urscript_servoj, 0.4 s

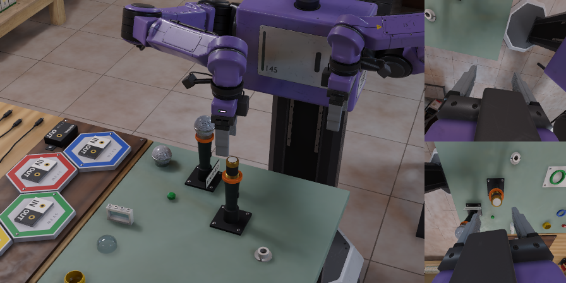R joints 108 23 90 87 -32 -121 7, 498 -42 234, 0 0 -100, 99 17 0, 71. L joints 154 55 58 138 -19 -100 13, 300 161 232, 0 -1 -100, -100 -4 0, 80. Torso joints 663. Camera 1642 399 1118, -75 -31 -59, -39 92 0
servoj([1.8925, 0.3990, 1.5731, 1.5155, -0.5529, -2.1159, 0.1201]) # right
rq_move(61) # right
servoj([2.6955, 0.9519, 1.0117, 2.4028, -0.3297, -1.7368, 0.2221]) # left
rq_move(37) # left
set_torso([0.663])

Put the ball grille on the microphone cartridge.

servoj([1.8468, 0.6892, 1.6656, 1.7237, -0.4988, -2.2608, -0.2181]) # right
rq_move(48) # right
servoj([2.6974, 0.9526, 1.0121, 2.4020, -0.3274, -1.7389, 0.2223]) # left
